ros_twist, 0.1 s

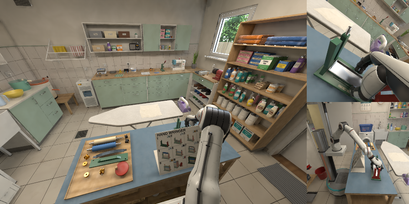R 678 -374 45, -6 0 -100, 99 -9 -6, 60, tips 21 26 177, 34 107 178, 9 107 178, -14 57 89, -31 57 80. Base. Camera 30 135 816, 83 -18 -53, -21 -98 0

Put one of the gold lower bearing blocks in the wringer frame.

twist: {linear: {x: -0.001, y: -0.003, z: 0.086}, angular: {x: 0.02, y: 0.08, z: 0.00}}
gripper: {position: 0.060}
thumb: {thumb_x: 0.000, thumb_y: 0.000, thumb_z: 0.000}
index: {index_x: 0.000, index_y: 0.000, index_z: 0.000}
middle: {middle_x: 0.000, middle_y: 0.000, middle_z: 0.000}
ring: {ring_x: 0.000, ring_y: 0.000, ring_z: 0.000}
little: {little_x: 0.000, little_y: 0.000, little_z: 0.000}
cmd_vel: {linear: {x: 0.000, y: 0.000}, angular: {z: 0.00}}
